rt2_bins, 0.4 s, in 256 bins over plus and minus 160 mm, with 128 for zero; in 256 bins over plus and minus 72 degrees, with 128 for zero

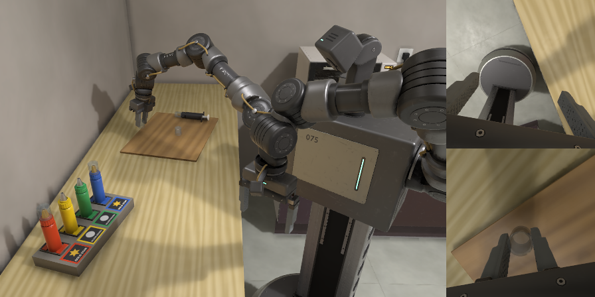R 54 -883 79, 2 -22 -98, -100 -10 0, 29. L 384 -45 214, 0 0 -100, 0 -100 0, 110. Base. Camera 938 256 742, -69 -53 -49, -62 79 1

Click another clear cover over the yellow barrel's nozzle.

0 191 166 153 127 128 137 255 128 128 128 128 128 128 0 128 128 128
